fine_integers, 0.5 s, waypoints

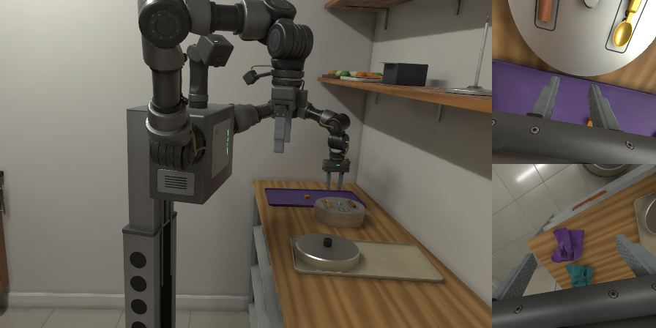R 377 -398 465, 0 0 -100, 0 100 0, 110. L 525 503 114, 0 0 -100, -97 -26 0, 40. Base. Camera 468 -1245 624, -19 95 -24, 98 21 5
37701,-39845,46514,-8,-31411,2,11000,52513,50348,11351,-24919,19074,-49,4042,0,0,0

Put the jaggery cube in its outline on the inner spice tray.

37689,-39938,46486,-8,-31415,-4,11000,41957,61206,7759,-24936,19075,3,4042,-9,0,-5
